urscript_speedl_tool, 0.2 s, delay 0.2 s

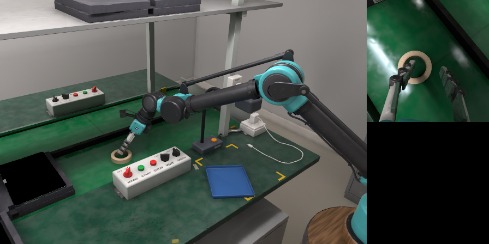R -224 723 1078, -51 86 8, 15 0 99, 62. Camera 765, 2 49 87, 100 -3 0

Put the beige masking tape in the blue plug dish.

speedl(in_tool([0.058, -0.088, 0.064, 0.00, 0.00, 0.00]), a=5)
rq_move(207)
